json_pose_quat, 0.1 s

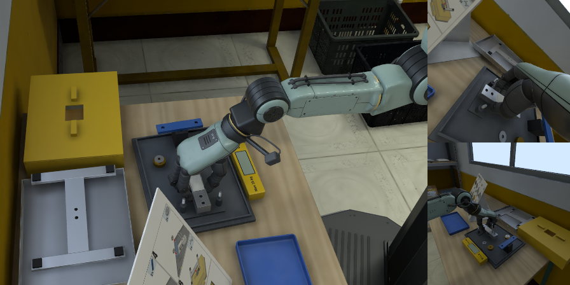R 545 250 50, 3 -2 -100, 89 45 2, 23, tips 19 34 148, 31 76 150, 9 77 150, -13 52 67. Base. Camera 444 925 951, 8 -67 -74, -98 -20 8
{"arm": {"position": [0.545, 0.250, 0.050], "rotation": [0.017, 0.524, 0.852, -0.001], "gripper": 0.023, "thumb": [0.019, 0.034, 0.148], "index": [0.031, 0.076, 0.150], "middle": [0.009, 0.077, 0.150], "ring": [-0.013, 0.052, 0.067]}, "base": [0.000, 0.000, 0.000]}

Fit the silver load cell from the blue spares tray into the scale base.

{"arm": {"position": [0.545, 0.250, 0.043], "rotation": [0.017, 0.524, 0.852, 0.000], "gripper": 0.009, "thumb": [0.023, 0.070, 0.134], "index": [0.028, 0.056, 0.143], "middle": [0.007, 0.059, 0.142]}}
